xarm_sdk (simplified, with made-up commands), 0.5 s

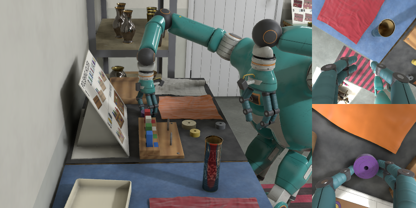R 496 -281 16, 1 1 -100, -1 100 1, 45, tips 0 -28 144, 12 36 146, -12 33 146. L 517 320 224, 0 0 -100, 0 -100 0, 31, tips 0 25 145, 12 -24 147, -12 -24 147. Base. Camera 1267 964 661, -51 -77 -38, -84 55 1
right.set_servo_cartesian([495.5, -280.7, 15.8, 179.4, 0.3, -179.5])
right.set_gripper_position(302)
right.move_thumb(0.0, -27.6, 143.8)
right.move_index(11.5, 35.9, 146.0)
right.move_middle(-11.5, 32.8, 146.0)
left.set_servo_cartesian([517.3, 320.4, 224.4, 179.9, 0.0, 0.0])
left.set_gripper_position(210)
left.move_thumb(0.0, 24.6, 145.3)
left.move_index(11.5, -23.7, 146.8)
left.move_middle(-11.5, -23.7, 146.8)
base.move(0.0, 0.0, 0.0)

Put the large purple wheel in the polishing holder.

right.set_servo_cartesian([498.3, -246.4, 82.8, 180.1, 0.4, -179.4])
right.set_gripper_position(202)
right.move_thumb(0.0, 1.7, 131.8)
right.move_index(11.5, 4.4, 137.9)
right.move_middle(-11.5, 6.4, 138.9)
left.set_servo_cartesian([517.6, 319.9, 224.5, 180.0, 0.0, 0.0])
left.set_gripper_position(213)
left.move_thumb(0.0, 25.2, 145.6)
left.move_index(11.5, -24.1, 146.9)
left.move_middle(-11.5, -24.1, 146.9)
base.move(0.1, 0.0, 0.0)
